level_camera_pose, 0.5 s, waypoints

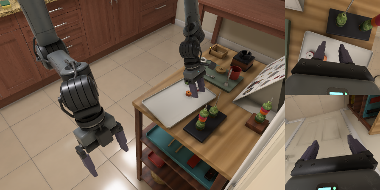R -89 528 287, 23 94 -24, 72 0 69, 94. L 260 680 701, 30 91 -30, -71 0 -70, 44. Base. Camera 760, 0 71 71, 100 0 0
R478632322523594476572500569094 L565670425530591470429500430044 B500500500

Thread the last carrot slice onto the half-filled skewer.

L559672440530591470429500430042
